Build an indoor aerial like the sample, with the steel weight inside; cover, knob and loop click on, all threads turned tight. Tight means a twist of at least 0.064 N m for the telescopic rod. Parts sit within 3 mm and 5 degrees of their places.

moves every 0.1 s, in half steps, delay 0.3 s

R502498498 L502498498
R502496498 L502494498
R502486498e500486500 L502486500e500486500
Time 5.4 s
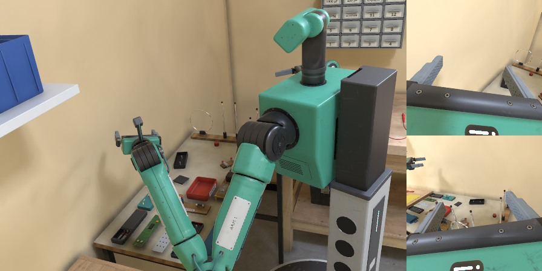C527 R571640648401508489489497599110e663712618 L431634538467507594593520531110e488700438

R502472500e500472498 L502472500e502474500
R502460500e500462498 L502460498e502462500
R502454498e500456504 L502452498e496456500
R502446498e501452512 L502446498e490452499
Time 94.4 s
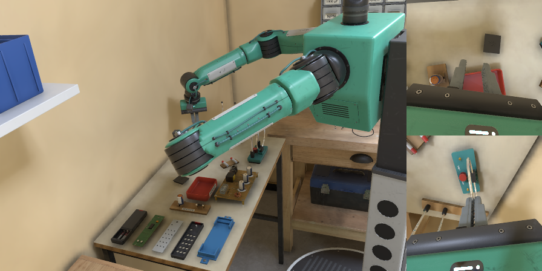C527 R477682639500599514400501493003e564602654 L462695567457584533561500579029e484616462

R504516500
R504518500
R504522500
R504524498
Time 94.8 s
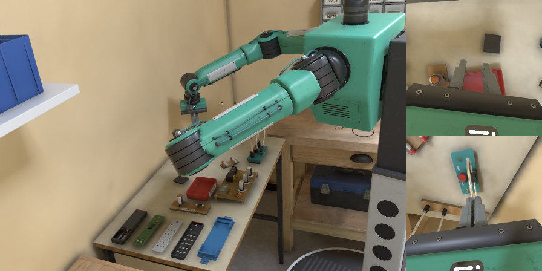C527 R476683639499599515400500493003e563602654 L462694567457584533561500579029e484616462

R504522498
R504516498
R506512498
hold
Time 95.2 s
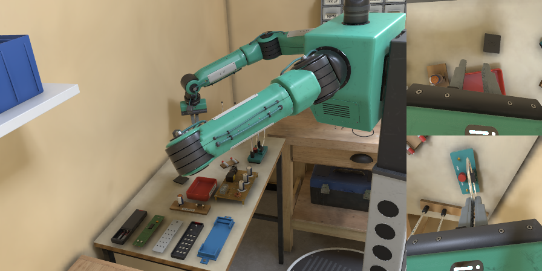C527 R476684639499599515400500493004e563603653 L462694567457584533561500579029e484616462

hold
R504504498
R504498498
R504496498
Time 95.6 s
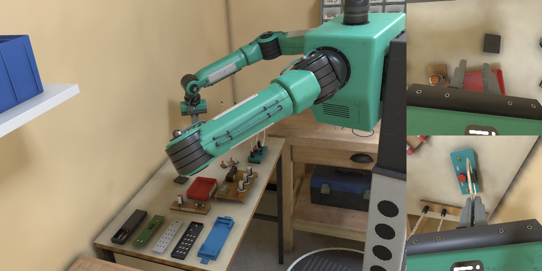C527 R476685639499599515400500493003e563603653 L462695567457584533561500579029e484616462

hold
hold
hold
hold
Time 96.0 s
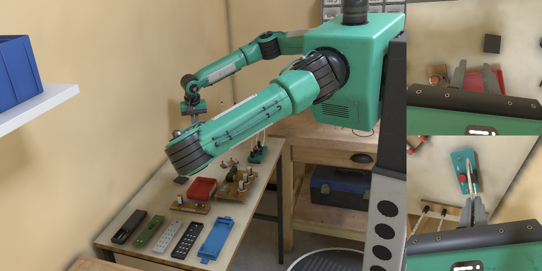C527 R476684639500599515400501493003e563603653 L462695567457584533561500579029e484616462

R504494500
hold
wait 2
R504498500
R502500500500500500521
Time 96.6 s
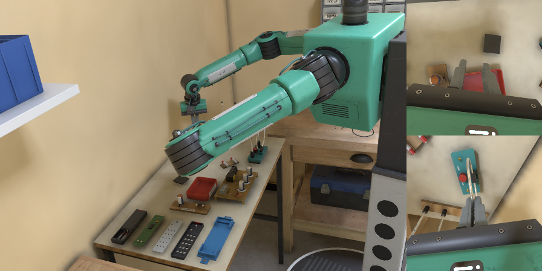C527 R477684639500599514400501493003e564603654 L462695567457584533561500579029e484616462

hold
R504500500
hold
hold
hold
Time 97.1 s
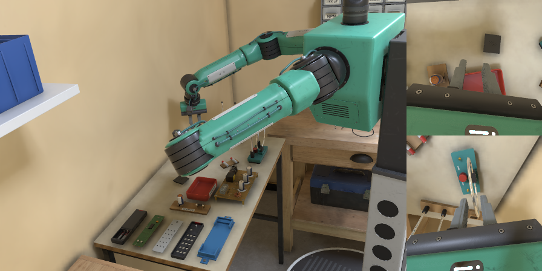C527 R476684639500599515400501493024e563603653 L462694567457584533561500579029e484616462

hold
Le506516496
Le514534493
L504498500e519542489
Le521542489
Le521542491
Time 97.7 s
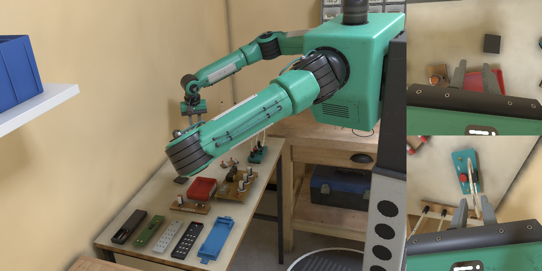C527 R477685639500599514400501493024e563603653 L462694567457584533561500579029e484617462

Le522544493
L502498502e522542495
Le524542495
Le526544495
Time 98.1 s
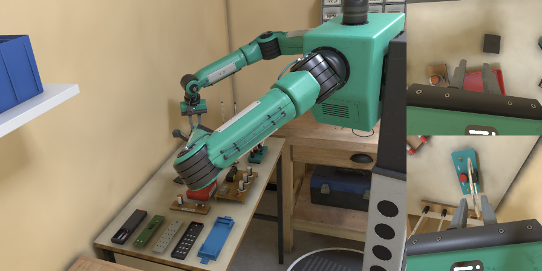C527 R477685639500599514400501493024e563603653 L462694567457584533561501579029e489626459

Le528548498
Le522538499
hold
hold
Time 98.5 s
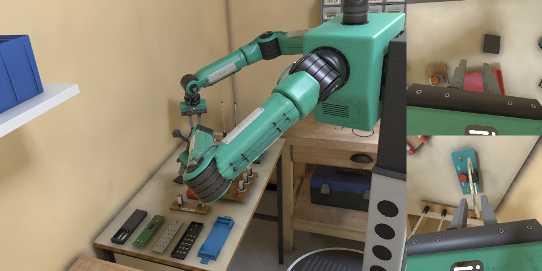C527 R477685639500599514400501493024e563603653 L462694567457584533562500579029e494635457

hold
R506470500 L516500529506516500509
R512442505500494500500 L531504560512534501523
R541436524498468496500 L545508589516550503500
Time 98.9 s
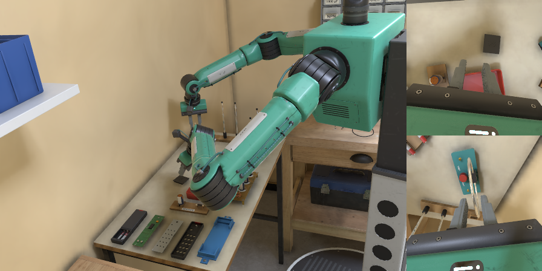C527 R477685639500599514400501493024e563603653 L462695567457584533562500579029e497639457

R576448544494442492503e556456581 L556510609522562505516
R597460557493424490500 L562508619530566510500
R605468562491416489505 L562508619533564516511
R609474562491412489500 L556516609533556518500
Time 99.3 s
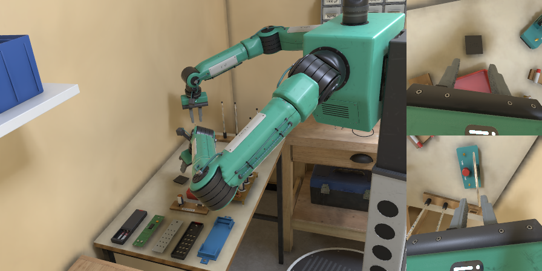C527 R480675640499599514402502483024e567597660 L467696578466581548578496563052e497642461

R607474562492412492500 L547528595531544518500e487516563
R603474560492414494500 L531540564521526511500
R595478555492422494503 L514542531510510505500
R578482544494436496500 L505528510
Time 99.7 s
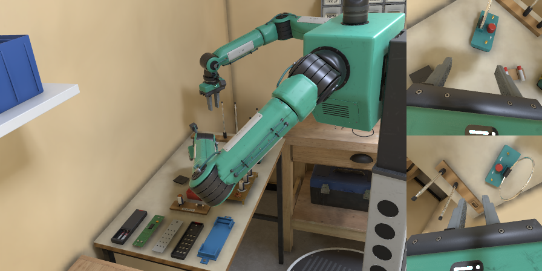C527 R501668653499600507429504430029e586589680 L479700604488565575598496519079e495647472

R557486529496454498500
R531492516498476498500
hold
hold
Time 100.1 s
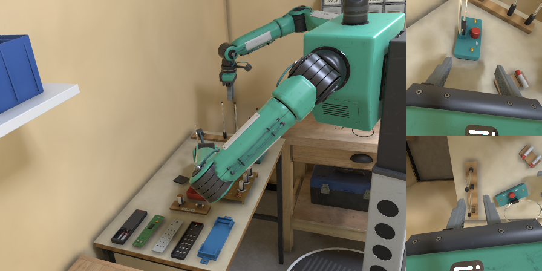C527 R520663665499600501479501402032e607587693 L482707613494557582600500507079e495650479

hold
hold
hold
R502518496500500500494
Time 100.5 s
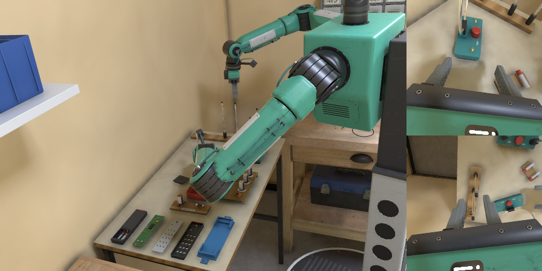C527 R524662667499600500490500401032e611587694 L482708613494557582600500507079e495650479

R500540494500500500491
R498552494
R498552496
R500546496
